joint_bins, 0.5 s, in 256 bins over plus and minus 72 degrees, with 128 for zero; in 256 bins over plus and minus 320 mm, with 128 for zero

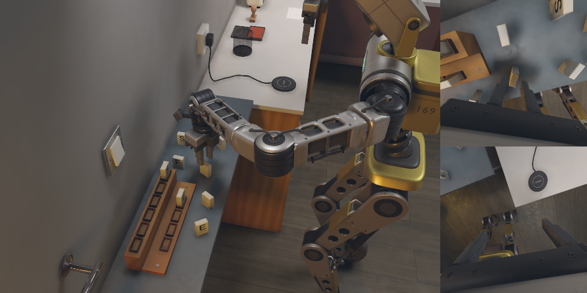R joints 123 61 -89 127 -59 104 -111, 300 -220 281, 0 0 -100, 0 -100 0, 110. L joints 88 46 -96 87 89 -83 17, 499 249 71, 0 0 -100, -41 -91 0, 29. Torso joints 422. Camera 171 1117 983, 22 -70 -68, -95 -31 1

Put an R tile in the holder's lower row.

128 128 128 128 128 128 128 255 126 127 127 127 126 130 128 67 128
